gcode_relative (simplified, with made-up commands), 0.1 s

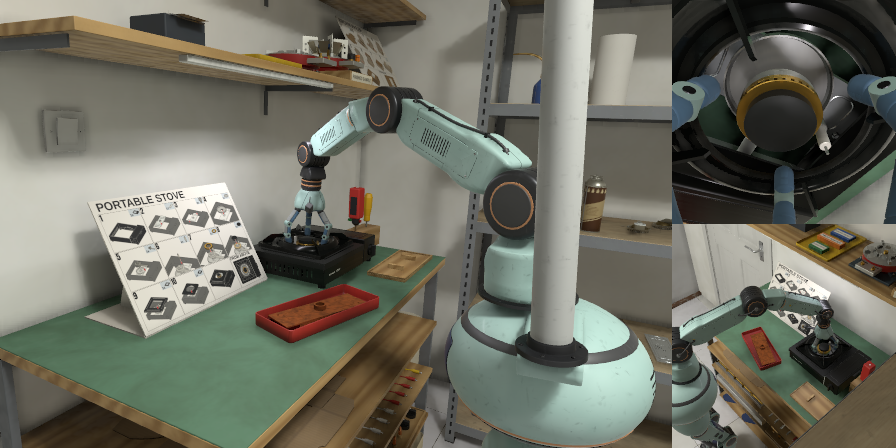R 615 -296 103, 8 -3 -100, 100 -1 8, 100, tips 0 -58 146, 50 29 147, -50 29 148. Base. Camera -70 847 443, 45 -87 -22, -88 -47 4

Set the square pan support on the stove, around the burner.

G91 G1 X-2.3 Y0.8 Z-0.4 A0.0 B0.0 C0.0 S142.1
